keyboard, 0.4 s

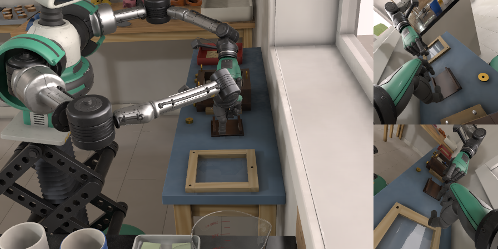R 59 621 1150, 2 99 12, 8 -12 99, 21, tips 17 22 106, 17 72 107, 6 44 74, -10 40 66, -21 39 60. L 73 622 1305, -1 99 -12, 9 12 99, 20, tips 17 -22 107, 17 -72 108, 7 -44 74, -10 -40 66, -21 -39 60. Base. Camera 1552, -3 47 88, 100 7 0

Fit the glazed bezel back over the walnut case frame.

R> a7 f23 s85 L> a8 f22 s86
